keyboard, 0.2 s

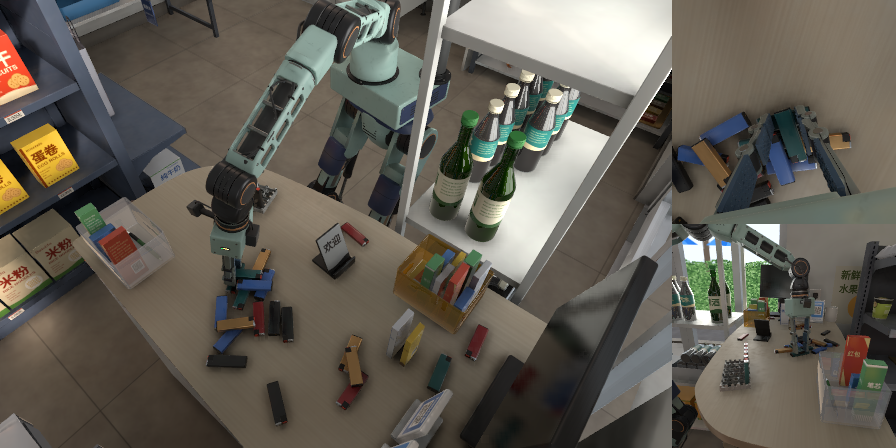R -227 831 548, -17 98 2, 13 0 99, 34. Base. Camera 866, 0 77 63, 100 0 0

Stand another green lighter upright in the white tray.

> x20
